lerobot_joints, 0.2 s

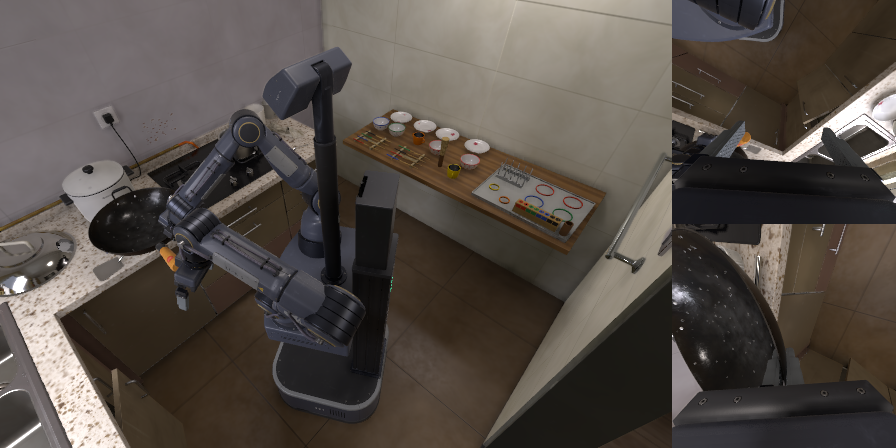R joints -38 45 -5 94 -60 42 -3, 549 7 874, 54 -11 -83, -82 17 -55, 6. L joints -19 -38 -1 117 -25 87 13, 230 285 1076, 34 0 -94, 0 100 0, 110. Torso joints 421. Base. Camera -239 676 1782, 19 -67 -72, -97 -24 -3
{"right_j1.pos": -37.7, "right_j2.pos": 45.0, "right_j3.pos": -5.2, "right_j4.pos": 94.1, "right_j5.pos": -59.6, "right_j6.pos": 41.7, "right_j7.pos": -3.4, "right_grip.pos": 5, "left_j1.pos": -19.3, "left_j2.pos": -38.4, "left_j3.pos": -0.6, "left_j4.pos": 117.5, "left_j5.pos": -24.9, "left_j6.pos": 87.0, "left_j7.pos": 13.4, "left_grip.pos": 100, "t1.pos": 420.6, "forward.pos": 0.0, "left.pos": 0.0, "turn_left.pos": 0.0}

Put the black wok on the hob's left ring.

{"right_j1.pos": -40.2, "right_j2.pos": 44.8, "right_j3.pos": -7.6, "right_j4.pos": 95.7, "right_j5.pos": -63.5, "right_j6.pos": 40.2, "right_j7.pos": 1.2, "right_grip.pos": 0, "left_j1.pos": -19.3, "left_j2.pos": -38.5, "left_j3.pos": -0.6, "left_j4.pos": 117.6, "left_j5.pos": -24.9, "left_j6.pos": 86.9, "left_j7.pos": 13.4, "left_grip.pos": 100, "t1.pos": 421.1, "forward.pos": -26.2, "left.pos": 3.1, "turn_left.pos": -4.8}
